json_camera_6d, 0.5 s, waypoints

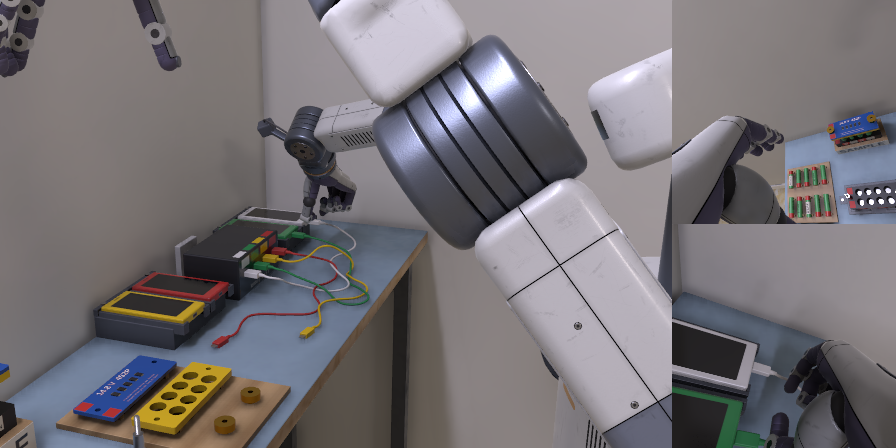R -35 -7 1515, -19 89 42, 54 -27 80, 11, tips 17 28 106, 17 66 108, 7 43 75, -10 40 66, -21 39 59. L -188 -129 628, 0 95 32, 100 -1 3, 96, tips 15 12 123, 21 -106 124, 4 -106 125, -13 -107 122, -28 -104 102. Base. Camera 1337, 0 -95 -32
{"right": {"position": [-0.035, -0.007, 1.515], "rotation": [-0.818, -0.378, 0.432, 0.544, -0.266, 0.796], "gripper": 0.011, "thumb": [0.017, 0.028, 0.106], "index": [0.017, 0.066, 0.108], "middle": [0.007, 0.043, 0.075], "ring": [-0.010, 0.040, 0.066], "little": [-0.021, 0.039, 0.059]}, "left": {"position": [-0.188, -0.129, 0.628], "rotation": [-0.038, -0.318, 0.947, 0.999, -0.015, 0.035], "gripper": 0.096, "thumb": [0.015, 0.012, 0.123], "index": [0.021, -0.106, 0.124], "middle": [0.004, -0.106, 0.125], "ring": [-0.013, -0.107, 0.122], "little": [-0.028, -0.104, 0.102]}, "base": [0.000, 0.000, 0.000]}

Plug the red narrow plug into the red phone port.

{"right": {"position": [-0.092, 0.054, 1.329], "rotation": [-0.962, -0.265, 0.066, 0.150, -0.313, 0.938], "gripper": 0.012, "thumb": [0.017, 0.028, 0.106], "index": [0.017, 0.066, 0.107], "middle": [0.006, 0.043, 0.075], "ring": [-0.010, 0.040, 0.066], "little": [-0.022, 0.040, 0.059]}, "left": {"position": [-0.188, -0.129, 0.628], "rotation": [-0.038, -0.318, 0.947, 0.999, -0.014, 0.035], "gripper": 0.096, "thumb": [0.015, 0.012, 0.123], "index": [0.021, -0.106, 0.124], "middle": [0.004, -0.106, 0.125], "ring": [-0.013, -0.107, 0.122], "little": [-0.028, -0.104, 0.102]}, "base": [0.000, 0.000, 0.000]}
